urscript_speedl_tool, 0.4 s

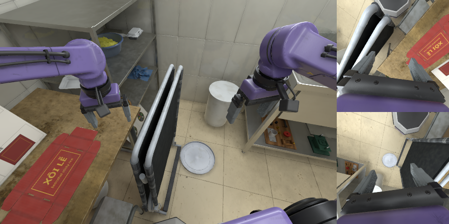R 233 355 295, 0 100 0, -97 0 -24, 94. L -180 389 303, 0 100 0, -97 0 -24, 94. Base. Head -14 49. Camera 642, 0 76 65, 100 0 0

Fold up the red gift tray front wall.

speedl(in_tool([-0.002, 0.002, -0.001, 0.00, 0.00, 0.00]), a=5) # right
rq_move(0) # right
speedl(in_tool([0.001, 0.002, 0.000, 0.00, 0.00, 0.00]), a=5) # left
rq_move(0) # left
set_base([0.000, 0.000, 0.458])
set_head([0.00, 0.00])
